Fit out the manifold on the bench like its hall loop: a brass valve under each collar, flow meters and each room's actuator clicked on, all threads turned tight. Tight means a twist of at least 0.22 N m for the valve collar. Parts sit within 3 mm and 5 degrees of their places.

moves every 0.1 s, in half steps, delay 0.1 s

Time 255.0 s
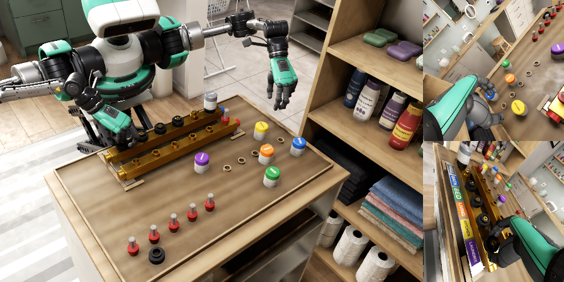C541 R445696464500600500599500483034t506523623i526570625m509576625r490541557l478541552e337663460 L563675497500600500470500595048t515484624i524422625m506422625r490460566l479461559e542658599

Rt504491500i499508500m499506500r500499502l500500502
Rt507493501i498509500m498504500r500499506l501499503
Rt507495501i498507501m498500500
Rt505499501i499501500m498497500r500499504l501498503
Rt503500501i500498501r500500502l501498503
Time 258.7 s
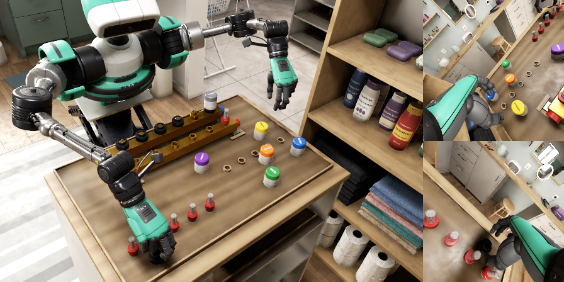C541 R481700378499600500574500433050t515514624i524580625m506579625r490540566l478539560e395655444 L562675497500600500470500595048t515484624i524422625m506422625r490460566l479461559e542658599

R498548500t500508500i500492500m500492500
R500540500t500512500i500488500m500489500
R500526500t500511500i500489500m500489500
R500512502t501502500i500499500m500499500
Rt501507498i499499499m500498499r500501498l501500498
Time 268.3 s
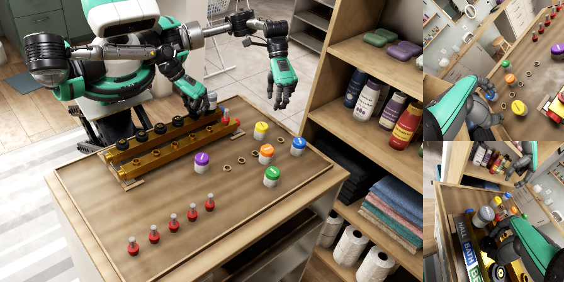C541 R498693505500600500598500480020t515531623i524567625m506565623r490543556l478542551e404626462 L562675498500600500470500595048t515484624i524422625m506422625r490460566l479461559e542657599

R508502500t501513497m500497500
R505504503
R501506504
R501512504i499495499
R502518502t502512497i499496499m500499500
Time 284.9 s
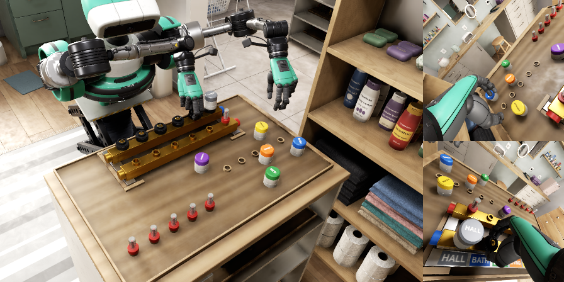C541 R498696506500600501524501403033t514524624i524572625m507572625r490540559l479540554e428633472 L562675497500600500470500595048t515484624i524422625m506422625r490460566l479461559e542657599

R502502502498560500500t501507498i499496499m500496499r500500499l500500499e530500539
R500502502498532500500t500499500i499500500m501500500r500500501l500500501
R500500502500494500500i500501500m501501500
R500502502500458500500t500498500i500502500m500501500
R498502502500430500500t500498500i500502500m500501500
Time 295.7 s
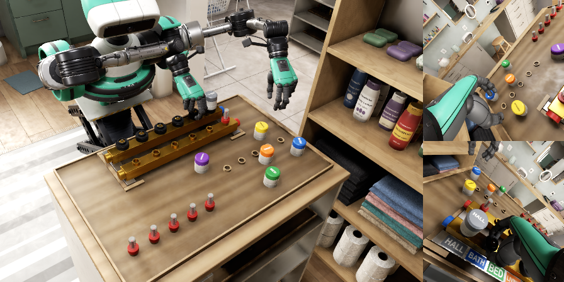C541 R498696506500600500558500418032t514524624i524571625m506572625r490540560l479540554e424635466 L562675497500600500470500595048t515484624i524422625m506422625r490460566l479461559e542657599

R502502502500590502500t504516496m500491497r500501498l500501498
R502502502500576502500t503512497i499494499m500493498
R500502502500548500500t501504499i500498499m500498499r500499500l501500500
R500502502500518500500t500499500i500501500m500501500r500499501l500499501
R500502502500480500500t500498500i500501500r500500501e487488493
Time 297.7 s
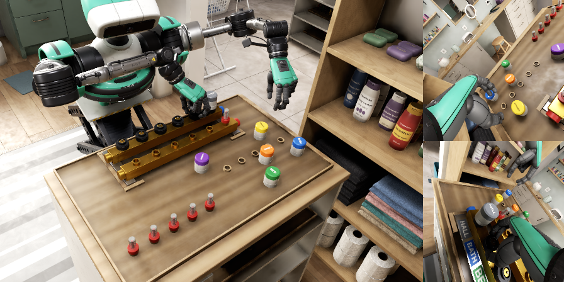C541 R498696506500600500596500471033t514524624i524573625m506573625r490541564l479539557e411642454 L562676497500600500470500595048t515484624i524422625m506422625r490460566l479461559e542658599

R502502502500602500500t503515497
R502500502500604500500r499500497l500500498
R502502502500602500500i499491498r499500497l500500498e567478576
R504502501500602500500
R502502500500592500500r500501497l500501498
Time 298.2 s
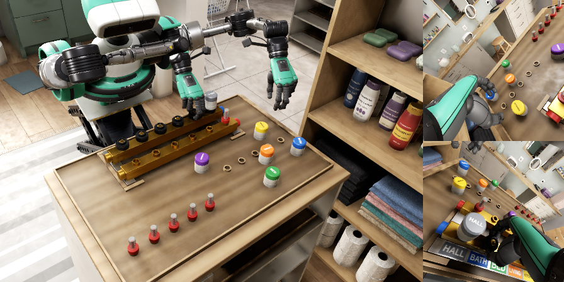C541 R498696506500600501543501410033t514524624i524572626m506572625r490540560l479539554e427634469 L562675497500600500470500595048t515484624i524422625m506422625r490460566l479461559e542657599

R502502502500576502500t502512497i499494499m500494498r500501498
R502502500500546502500t501504499i500498499m500498499r500500501l500500501
R502502502500522500500t500499500i500501500m500501500
Ri500501500m500501500
Rt501498500i500502500m500501500
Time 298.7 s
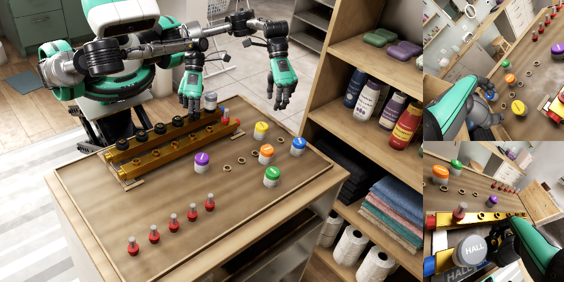C541 R499696506500600500491500400035t514523624i524573625m506573625r490541559l479540553e436635478 L563676497500600500470500595048t515484624i524422625m506422625r490460566l479461559e542657599

R500502500t501498500i500502500m500502500
Rt500494500i500505500m500505500r500500501l501499501
Rt500494500i500504500m500505500r500500503l500500502
Ri500502500m500502500r500500504l500500502
R498502500500486500500t501498500r500500504l500500502
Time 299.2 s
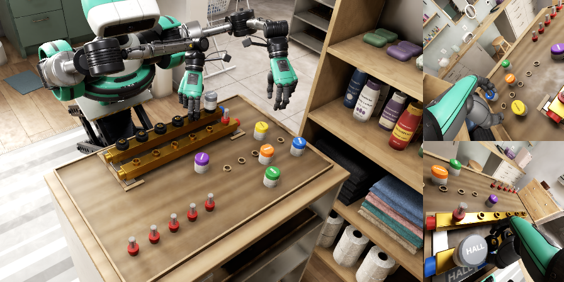C541 R499696506500600500490500401045t514518624i524578625m506579625r490540560l479539554e436635479 L563675497500600500470500595048t515484624i524422625m506422625r490460566l479461559e542657599

R498502500498460500500m500499500r500500502e475484482
R496502501498432500500r500500502l500500502
R496500501498412500500r500500502
R496500499500402500500l500500502
R498502500500400500500e433510432
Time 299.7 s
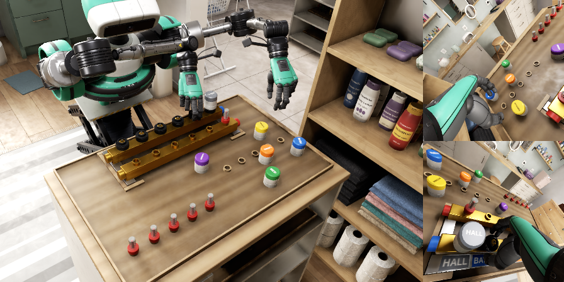C541 R498696506500600500530500405047t515516624i524578625m506578625r490540565l478539557e429634472 L563675498500600500470500595048t515484624i524422625m506422625r490460566l479461559e542657599

R496502499500400500500l501500501
R496502499500400500500l501500501e429530433
R497502497500406500500t500505500i500494500m500494500
R498502498500416500500t500511500i500489500m500489500
R498504498500438500500t500512500i500489500m500488500
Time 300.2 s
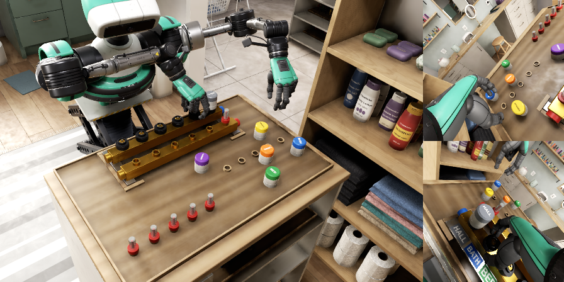C541 R498696506500600500592500461045t515517624i524577625m506577625r490540566l479539559e413640456 L562675497500600500470500595048t515484624i524422625m506422625r490460566l479461559e542657599

R500504500500468500500t500501500i499500500m500500499
R497504503500504500500t500505499i499499499m500499498r500500498l500500498e499490504
R497502503502540500500t501512496i499496498m500496497r500500497e519468525
R500502502502568500500t501513497i499494498m500494498l501500497
R502502502500588500500t501514497i499489498m500489497r500500497
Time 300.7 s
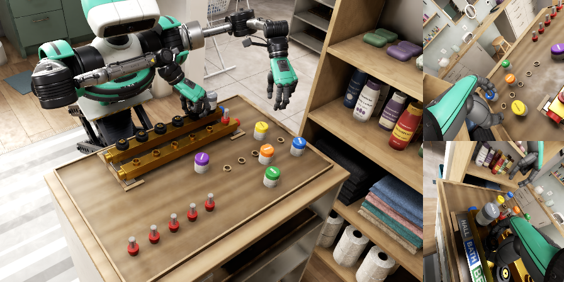C541 R498696506500600500597500477034t515525624i524573625m506574625r490540564l479539558e410643453 L562675497500600500470500595048t515484624i524422625m506422625r490460566l479461559e542657599

R503500503500600500500r500500497l501501498e565452567
R502500502500602500500l500500498
R502500502500602500500i499492499m500491498r500500497l500500498e565470576
R500502502500602500500t503515496l500500498
R500502502500596502500
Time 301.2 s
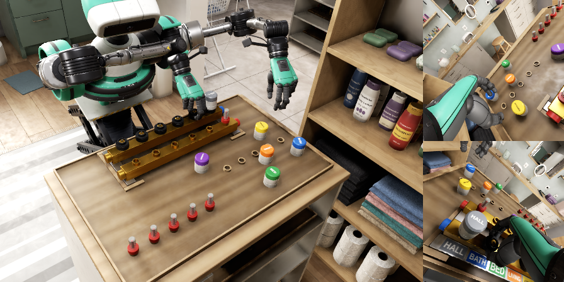C541 R498696506500600500550500414032t514524624i524571625m506572625r490540560l479540554e425634468 L563675497500600500470500595048t515484624i524422625m506422625r490460566l479461559e542657599

R502502502500586502500r500501498l500501498
R502502500500562502500t501507499i499496499m500495499r500500499l500500499e532502540
R500502500500532500500t499500500i500499500m500499500r500500501l500500501
R498500502500496500500t500499500i500501500m500501500
R498502502500460500500t500499500i500502500m500502500
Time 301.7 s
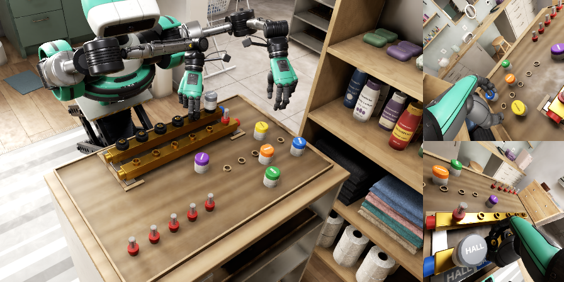C541 R499696506500600500490500400034t514523624i524571626m506573626r491540558l479540553e436635479 L563675497500600500470500595048t515484624i524422625m506422625r490460566l479461559e542657599

R498502502500432500500t500498500i500502500m500502500
R498502500500412500500t500497500i500502500m500502500e448492448
R498502500500402500500t500494500i500505500m500504500r500500502l500500502
R496502499500398500500m500502499r500500504l501498503
R496502499500400500500t501496500r500500504e431520432
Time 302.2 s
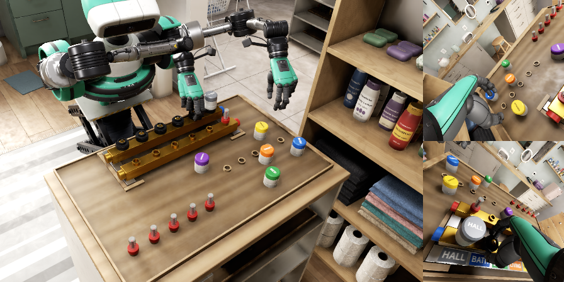C541 R498696506499600500546500411041t514520624i524576626m506577626r490540560l479540554e426634469 L562676498500600500470500595048t515484624i524422625m506422625r490460566l479461559e542657599

R496502499500400500500i499500500r499501503l500499503
R498502500500406500500t501507500i499493499m500494500r499500503l500501503
R498502498500416500500t500512500i500487499m500489500r500500502e445538451
R498502498500440498500i500489500m500489501
R498502500500468498500t500501500i499500500m500501500
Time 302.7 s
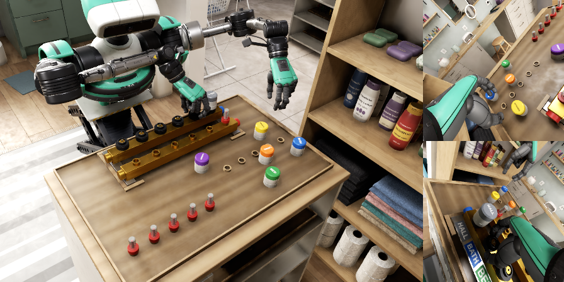C541 R498696506500600499597500474036t515522624i524573625m506573625r490540566l479539559e411642454 L562675497500600500470500595048t515484624i524422625m506422625r490460566l479461559e542657599

R498504502502504500500t500506498i499498499m500500498r500500498l500500498
R498504502502540502500t501513496i499495498m500496497r500500497
R502502502502568500500i499493498l501500497
R502502502500588500500t501514497i499489498m500490498r500500497e554452555
R502502502500598500500r500500497l501501498
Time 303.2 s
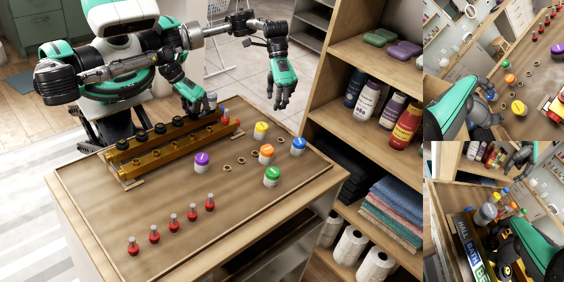C541 R498696506500600500593500464033t515525624i524573625m506573625r490540563l479539557e412641455 L562675497500600500470500595048t515484624i524422625m506422625r490460566l479461559e542657599

R502502502500602500500t502514497r500500497l500500498e567458576
R502502502500602500500m500492498r500500497l500500498
R502502502500602502500t503515496i498492498l500500498
R502502502500596502500r500501497l500501498e557494566
R502502502500586502500
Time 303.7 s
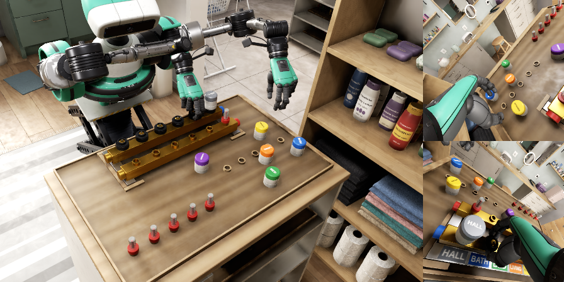C541 R498696506500600500534500406032t514524624i525571625m506572625r491540559l479540554e428634471 L562675497500600500470500595048t515484624i524422625m506422625r490460566l479461559e542657599

R500500502500562500500t501508499i499496500m500496499r500500499
R500502500500534500500t500499500i501500500m500499500r500499501l500499501
Ri501500500m500501500
Rt500498500i500501500m500501500r500500501
R500502502t500498500i500502500m500502500
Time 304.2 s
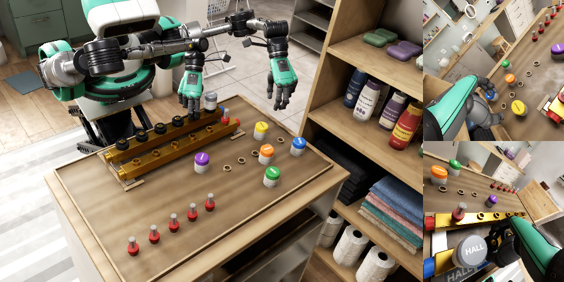C541 R499696506500600500490500401035t514522624i525572625m506573626r491540558l479540553e436635479 L562675497500600500470500595048t515484624i524422625m506422625r490460566l479461559e542657599

Rt500497500i499503500m500503500
Rt501495500i499505500m500505500r500500502l500500502
hold
Ri500502500m500501500r499501504
R498502500500488500500r499500504l500500502
